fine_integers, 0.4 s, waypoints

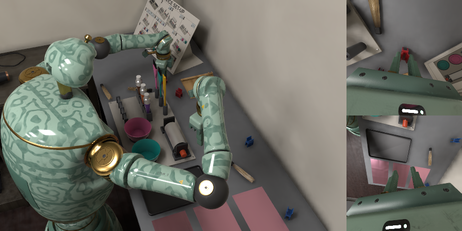R 381 -334 261, 0 0 -100, 100 3 0, 34. L 667 213 36, 0 0 -100, 85 53 0, 20. Base. Camera -233 -864 1160, 47 53 -70, 75 -66 0
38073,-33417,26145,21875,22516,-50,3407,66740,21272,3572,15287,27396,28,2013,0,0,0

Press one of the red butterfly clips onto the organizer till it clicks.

38063,-33398,26166,21864,22514,-45,3407,64342,21279,14557,16495,26694,94,0,8,0,-3
